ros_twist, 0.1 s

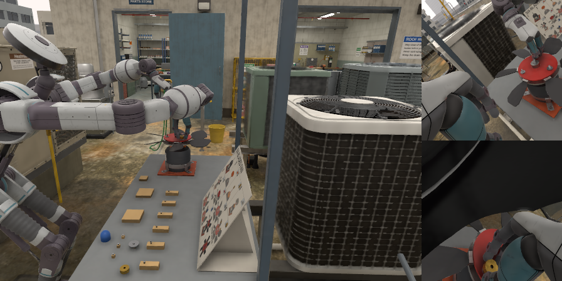R 751 89 214, 1 -1 -100, -82 57 -1, 16, tips 21 37 153, 34 73 155, 9 73 154. L 637 414 329, 1 0 -100, -89 46 0, 27, tips 21 -35 153, 34 -81 155, 9 -82 155. Base. Camera 753 -1294 637, 10 94 -31, 99 -10 2

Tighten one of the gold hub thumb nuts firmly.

right_twist: {linear: {x: 0.007, y: 0.003, z: -0.002}, angular: {x: 0.03, y: 0.01, z: -1.99}}
right_gripper: {position: 0.001}
right_thumb: {thumb_x: 0.003, thumb_y: 0.010, thumb_z: -0.006}
right_index: {index_x: 0.000, index_y: 0.000, index_z: 0.000}
right_middle: {middle_x: 0.000, middle_y: 0.000, middle_z: 0.000}
left_twist: {linear: {x: 0.000, y: 0.000, z: 0.000}, angular: {x: 0.00, y: 0.00, z: 0.00}}
left_gripper: {position: 0.026}
left_thumb: {thumb_x: 0.000, thumb_y: 0.000, thumb_z: 0.000}
left_index: {index_x: 0.000, index_y: 0.000, index_z: 0.000}
left_middle: {middle_x: 0.000, middle_y: 0.000, middle_z: 0.000}
cmd_vel: {linear: {x: 0.000, y: 0.000}, angular: {z: 0.00}}
